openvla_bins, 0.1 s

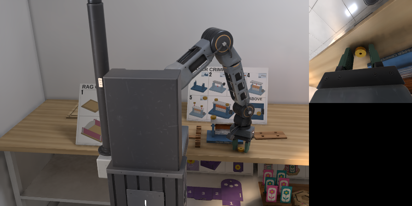R 389 200 1542, 4 93 37, -84 -17 51, 43. Base. Camera 799, -4 -93 -37

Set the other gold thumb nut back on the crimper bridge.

128 129 128 128 128 128 7 128 128 128
